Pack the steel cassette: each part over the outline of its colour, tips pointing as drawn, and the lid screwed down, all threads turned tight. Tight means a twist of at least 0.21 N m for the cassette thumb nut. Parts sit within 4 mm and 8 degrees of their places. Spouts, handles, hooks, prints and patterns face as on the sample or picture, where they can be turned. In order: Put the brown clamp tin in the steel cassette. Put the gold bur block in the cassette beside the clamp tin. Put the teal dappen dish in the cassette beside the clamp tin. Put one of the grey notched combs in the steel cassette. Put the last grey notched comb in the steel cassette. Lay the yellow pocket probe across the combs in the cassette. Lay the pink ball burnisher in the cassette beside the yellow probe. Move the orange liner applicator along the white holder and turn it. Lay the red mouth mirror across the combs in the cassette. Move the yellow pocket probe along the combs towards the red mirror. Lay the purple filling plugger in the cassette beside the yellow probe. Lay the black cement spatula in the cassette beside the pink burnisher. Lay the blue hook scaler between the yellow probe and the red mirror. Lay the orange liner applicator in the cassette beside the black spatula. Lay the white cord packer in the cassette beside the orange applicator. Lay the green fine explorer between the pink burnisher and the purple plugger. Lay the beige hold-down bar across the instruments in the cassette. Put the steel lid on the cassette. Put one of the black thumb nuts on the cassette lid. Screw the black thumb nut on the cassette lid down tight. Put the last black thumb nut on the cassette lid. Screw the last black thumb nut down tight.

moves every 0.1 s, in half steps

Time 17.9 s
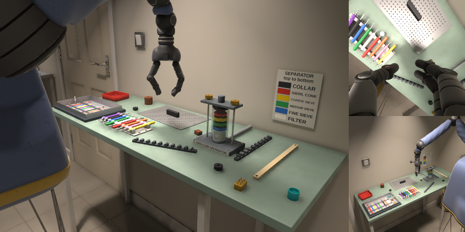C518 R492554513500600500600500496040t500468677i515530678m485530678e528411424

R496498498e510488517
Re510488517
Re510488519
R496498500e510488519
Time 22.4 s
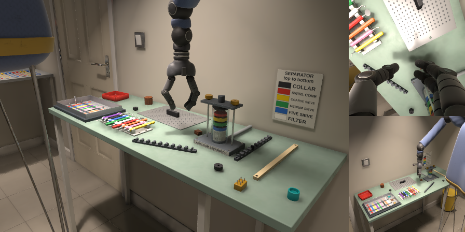C518 R509570507499600499597501524038t500469677i515529678m485529678e546405440

R570564476502464500500
R562556479502468500500
R550544481502474500500
R535528486502482500500
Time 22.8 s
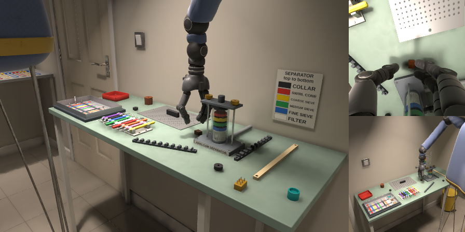C518 R522581503499600500589501545038t500469677i515529678m485529678e549411437

R519518492500490498500
R506508497500496498500
R498500500
R498496500
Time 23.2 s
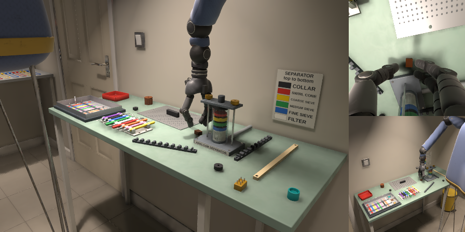C518 R524583502499600500588501548038t500469677i515529678m485529678e549413437

R498496500500500500500
R498500500
R502512502500502500500
R504526504500504500500
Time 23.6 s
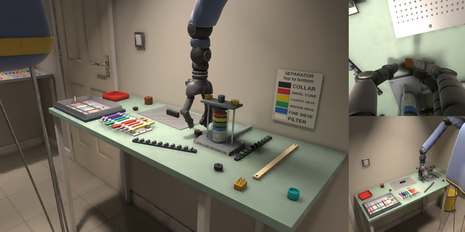C518 R524585502499600500588501547038t500469677i515529678m485529678e550414437

R504532504500504498500
R502530502500504498500
R500524502
R500516500
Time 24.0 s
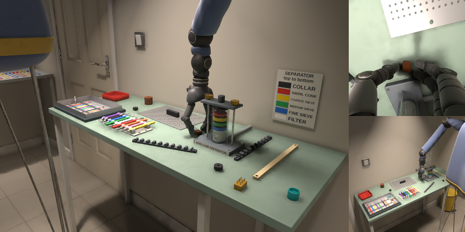C518 R525592503500600500589501545038t500469677i515529678m485529678e549420438

R498512500
R498512498
R496510498i500501500m500501500
hold
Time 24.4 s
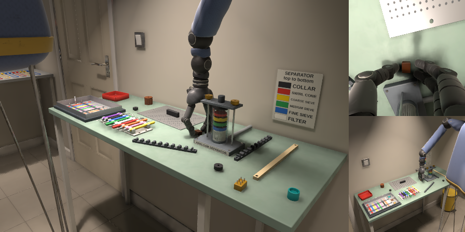C518 R526593503500600500589500545037t500469677i515529678m485529678e549421439

hold
Ri500501501m500501501
hold
R496504498
R496500500i500502501m500502501
R494498501
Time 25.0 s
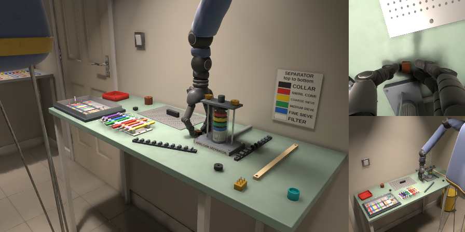C518 R526593503500600500589500545037t500469677i515529678m485529678e549421439

R494494501t500504500i500497501m500497501
Rt500505500i500496500m500496500
Rt500505500i500494500m500494500
Rt500505500i500494500m500494500
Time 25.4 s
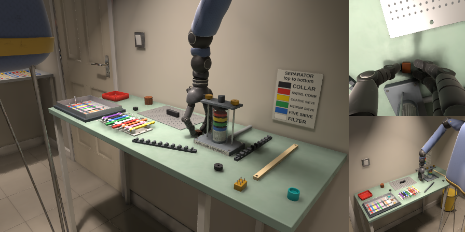C518 R525592503500600500589500545031t500473677i515526678m485526678e549421439

Rt500505500i500495500m500495500
R498496500t500505500i500494500m500494500
Rt500505500i500494500m500494500
Rt500501500i500494500m500499500
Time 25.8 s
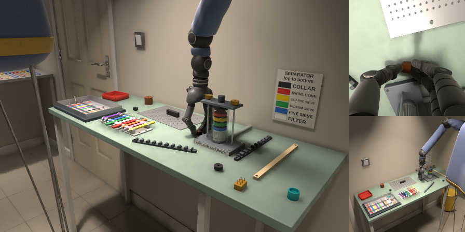C518 R525592503500600500589500545019t500478677i515520679m485520679e549421439

Rt500504499i500498499m500497499
Rt500508497i500496498m500495498
Rt500512496i500494497m500492497
Rt500511496i500493497
